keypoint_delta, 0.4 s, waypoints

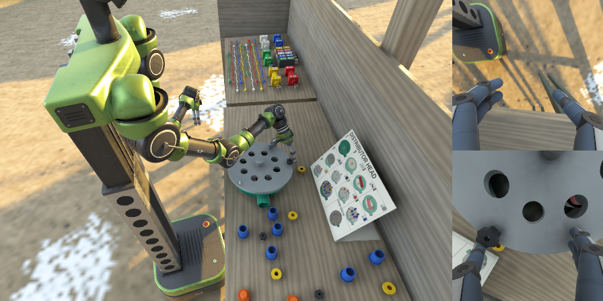R 224 947 873, 1 100 0, -68 0 73, 126, tips 0 -77 145, 12 74 147, -12 74 147. L -247 961 1218, 0 100 -1, -5 1 100, 79, tips 0 49 145, 12 -47 147, -12 -48 147. Base. Camera 1888, -5 72 69, 100 7 0

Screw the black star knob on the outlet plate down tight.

R485501484494500504505499496t500505502i500500499m500499501 L499500499501499506501500497t500500500i500500500m500500500 B500500500
